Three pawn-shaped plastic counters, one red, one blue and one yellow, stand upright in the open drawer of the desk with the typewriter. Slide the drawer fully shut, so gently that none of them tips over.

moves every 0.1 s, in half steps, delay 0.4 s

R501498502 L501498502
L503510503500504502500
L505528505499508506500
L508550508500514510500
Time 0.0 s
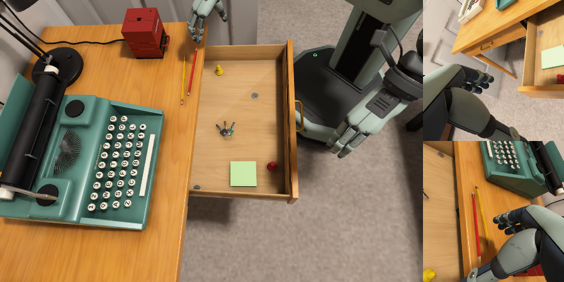C567 R484635386500600501423500436081t513490603i518589604m503590605r489590602e543549448 L553624301500600499577500564080t513510603i518411604m503411605r489410602e639566326

L513570513499520512500
L518582519497524514500
L519590523496524516500
L519592525498524518500
R500500502 L516594527498524518500
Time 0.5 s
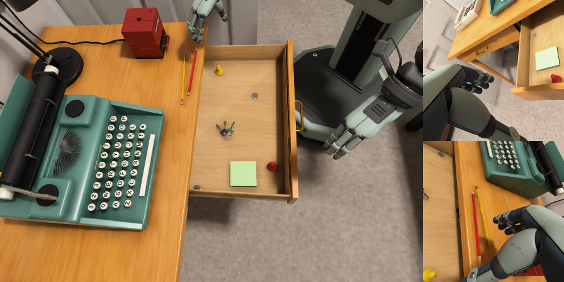C567 R484635386500600501423501436081t513490603i518589604m503590605r489590602e543549448 L553630302496600499581504559080t513510603i518411604m503411605r489410602e643571322

L514592526496524518500
L510590527496526518500
L504586526496524518500
L496580524494524517500
L491566520494522517500
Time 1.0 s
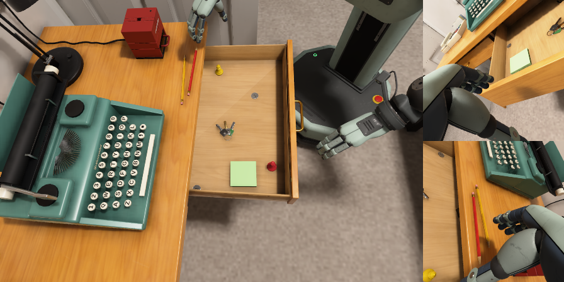C567 R484635386500600501423501436081t513490603i518589604m503590605r489590602e543549448 L557655308481598499590518539080t513510603i518411604m503410605r489410602e656590313

L484554517494518515500e474540488
L480542516497514514500e466530488
L476528513497512512500
L478518507498510508500
L478512505499506506500
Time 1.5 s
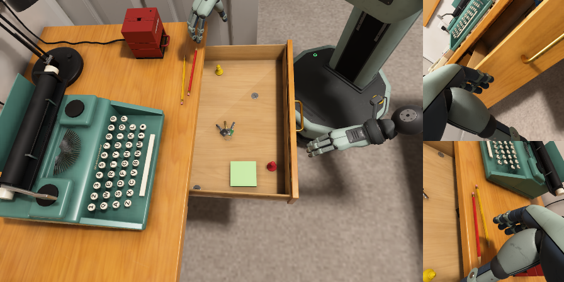C567 R484635386500600501423501436081t513490603i518589604m503590605r489590602e543549448 L557680314464593501592535515080t513510603i518411604m503410605r489410602e658607310

L483506504499504504500
L486504505
L489500504500502502500
R500500502 Li501496499
L493500502i501495498m500498500
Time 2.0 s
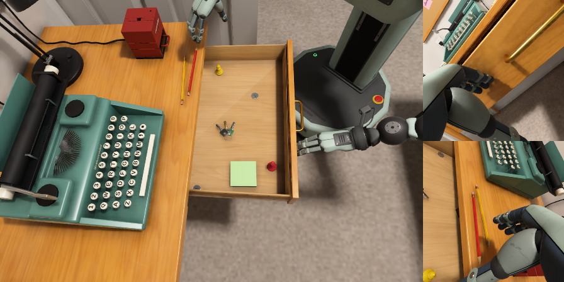C567 R484635386500600501423501436081t513490603i518589604m503590605r489590602e543549448 L550687316457590503590543506080t513510603i518411604m503410605r489410602e650612307

L493500502499500498500i501493498m500497500
Li501492497
Li501491497m500495499
L489500504i501490496
L483500504i501490496m500494499
L472500506i502489496
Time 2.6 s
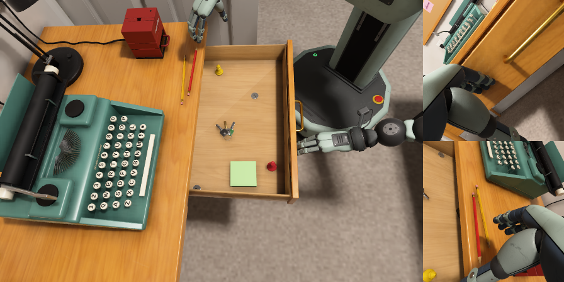C567 R484635386500600501423500436081t513490603i518589604m503590605r489590602e543549448 L549687316455589503589544505080t513510603i517416606m503413606r489410602e648613307

L462498505i502487495
L455500506i502486495m501493499
L449500506i502486494m501493499
L441498506498500500500i502486494m500493499
L435498507498500501500
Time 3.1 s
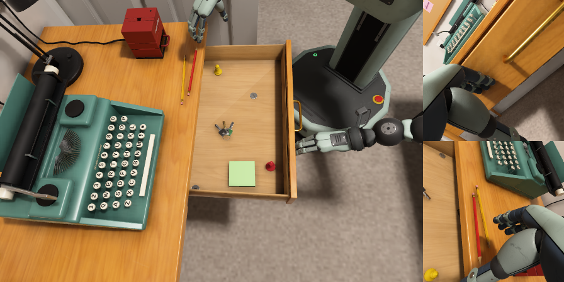C567 R484635386500600501423500436081t513490603i518589604m503590605r489590602e543549448 L548687316455589502589545505080t513510603i517416606m503413606r489410602e646613306

L428498507i501486494
L424498509498500501500i501485493m500494498
L422498508497500503500
L422498508497500503500m499494498
L420496508497500503500i501486493e437516514
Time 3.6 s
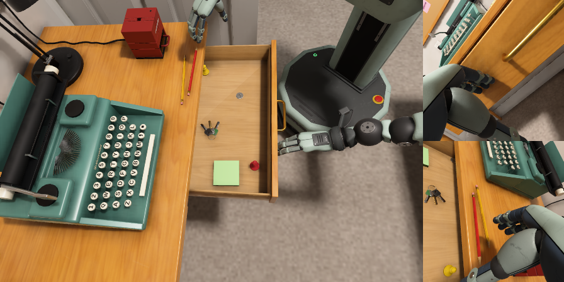C567 R484635386500600501423500436081t513490603i518589604m503590605r489590602e543549448 L536687317455589502589545504080t513510603i518414605m504411606r489410602e633613306

L420496508497500503500m499496499
L420496508497500505500
L420496508497500505500m499497500
L420496508497500503500i500486493m499498500
L420496508497500503500
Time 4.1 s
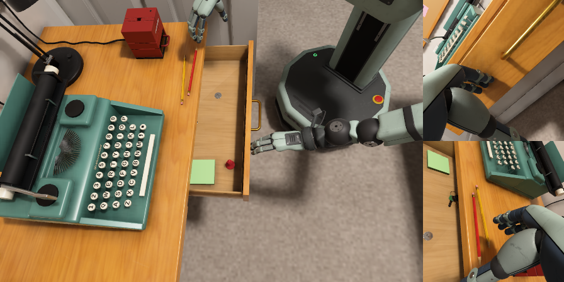C567 R484635386500600501423500436081t513490603i518589604m503590605r489590602e543549448 L517688319452588501588548503080t513510603i518411604m504409605r489410602e617616308

L420496508
L422496508500498502500m500499500
L426494507498498501500
L433494506498498501500
L441494504m500499500
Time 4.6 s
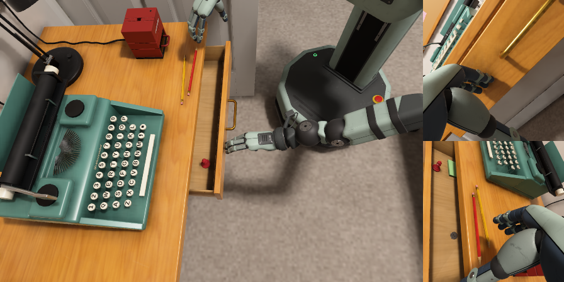C567 R484635386500600501423500436081t513490603i518589604m503590605r489590602e543548448 L500689320448586499586552501080t513510603i518411604m503408605r489410602e602622315

L450494504m499500500
L458494504m499500500
L464494504i499486493
L470494503m501501500
L475494502m501501500
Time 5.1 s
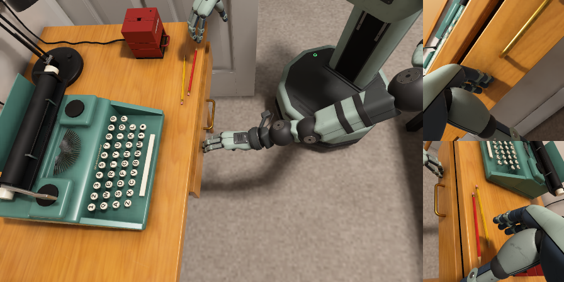C567 R484635386500600501423500436081t513490603i518589604m503590605r489590602e543548448 L482689322446584499584554501080t513510603i518411604m503409605r489410602e589627324

L479496501
L481496502i499484492
L481498502
Li499481491
Li498480490
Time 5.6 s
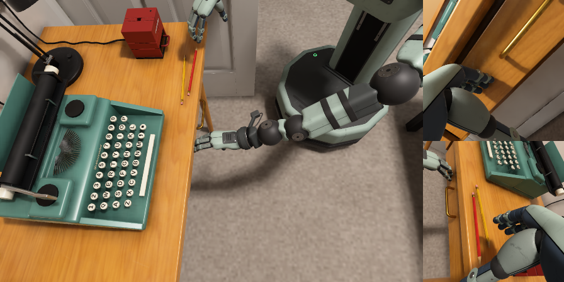C567 R484635386500600501423500436081t513490603i518589604m503590605r489590602e543548448 L475689323446584499584554501080t513510603i518413605m503410605r489410602e584631330

Li498479489m500497499
Li498478488m500496499
L496502501i498477488m500495500
L513500499i498476487m500495500
L538496497
L569490494m500501500e555466441
